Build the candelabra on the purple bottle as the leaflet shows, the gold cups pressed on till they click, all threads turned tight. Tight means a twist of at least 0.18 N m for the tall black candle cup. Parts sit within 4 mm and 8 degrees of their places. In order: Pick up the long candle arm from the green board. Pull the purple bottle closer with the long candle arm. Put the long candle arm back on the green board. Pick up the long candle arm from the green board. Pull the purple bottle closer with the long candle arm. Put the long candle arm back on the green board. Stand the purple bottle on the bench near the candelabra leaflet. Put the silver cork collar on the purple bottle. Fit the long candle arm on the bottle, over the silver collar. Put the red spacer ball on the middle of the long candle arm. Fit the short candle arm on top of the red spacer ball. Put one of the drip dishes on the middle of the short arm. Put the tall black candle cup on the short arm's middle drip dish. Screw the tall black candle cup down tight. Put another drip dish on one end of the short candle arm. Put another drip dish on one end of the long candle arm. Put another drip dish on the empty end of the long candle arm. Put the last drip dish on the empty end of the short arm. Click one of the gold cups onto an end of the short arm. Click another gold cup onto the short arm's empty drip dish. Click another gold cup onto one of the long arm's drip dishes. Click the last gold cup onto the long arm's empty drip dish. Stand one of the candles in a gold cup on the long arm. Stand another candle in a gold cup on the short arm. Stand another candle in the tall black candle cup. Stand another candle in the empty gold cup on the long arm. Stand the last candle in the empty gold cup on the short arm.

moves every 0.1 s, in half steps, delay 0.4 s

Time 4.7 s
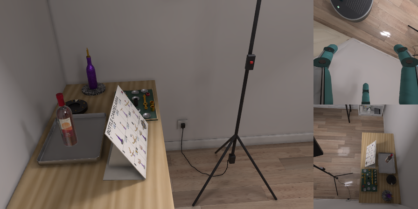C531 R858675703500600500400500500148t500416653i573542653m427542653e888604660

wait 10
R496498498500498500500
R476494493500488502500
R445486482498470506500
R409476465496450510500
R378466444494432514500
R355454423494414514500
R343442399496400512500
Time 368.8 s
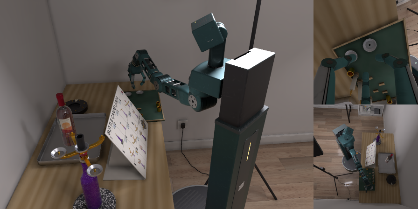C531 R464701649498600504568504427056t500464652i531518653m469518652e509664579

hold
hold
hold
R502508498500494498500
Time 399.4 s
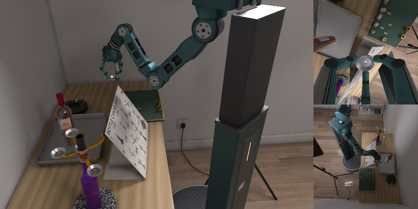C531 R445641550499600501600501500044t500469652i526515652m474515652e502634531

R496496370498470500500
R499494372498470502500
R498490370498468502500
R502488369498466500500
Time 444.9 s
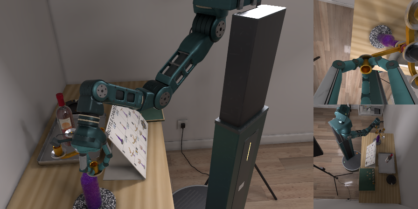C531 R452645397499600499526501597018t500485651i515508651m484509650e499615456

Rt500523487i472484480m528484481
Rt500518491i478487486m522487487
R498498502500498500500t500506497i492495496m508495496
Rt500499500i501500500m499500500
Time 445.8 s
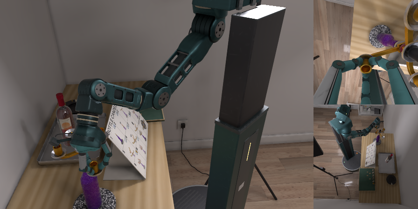C531 R451644397500600500525500597021t500483652i516509651m482510651e499614456

R496464502500502500500t500491501i505503501m493504501
R483446510498504500500t500496501m497502501
R466436523498504502500t500500501m501499501
R441430539495504507500t500501500
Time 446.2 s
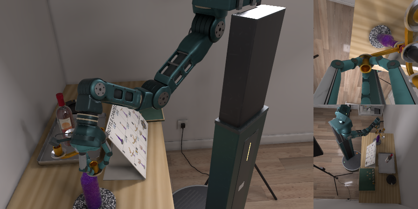C531 R451644398500600500523500597025t500480652i518510651m481511651e499614456

R421432555493502511500
R408446571493496511500
R403464581493490513500
R401480587493478517500
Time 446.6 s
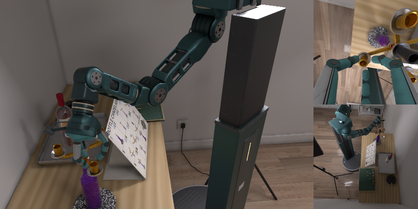C531 R448634400499600499525501597038t500473653i522513652m476514652e495609456

R404488589496466522500
R406494591499458528500
R408496593501452534500
R412498596507450537500
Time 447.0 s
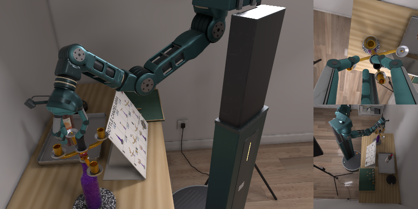C531 R430623413492599494523508597036t500473652i522513652m477513652e485603464

R415500600512450539500
R421500603518452539500
R425500609521452538500
R434500612527454538500
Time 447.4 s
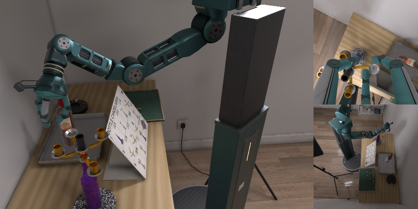C531 R410621431476596488493511599036t500473652i522513652m477513652e477599477

R440502616531458537500
R446500619537460535500
R455500621541462530500
R463500624545462526500
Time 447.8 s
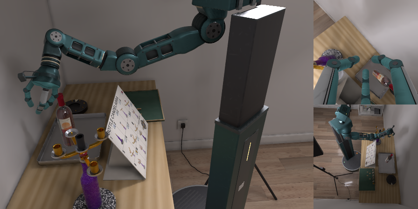C531 R392621453455588486458493591036t500473652i522513652m477513652e471593490

R469502625546464522500
R477500629550466518500
R485498628553468513500
R494500629555470509500
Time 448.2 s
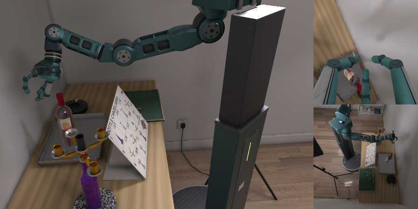C531 R381621478438578491440460569036t500473652i522513652m477513652e468589500

R501500628554470503500
R510500630558468497500
R516498629559466491500
R524498628559464485500
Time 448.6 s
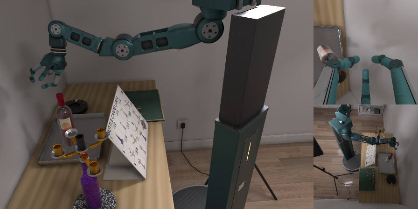C531 R375621505429571499433434534036t500473652i522513652m477513652e468587509

R529496626556464479500
R537496623554462473500
R543494623551458469500
R551496620547456464500
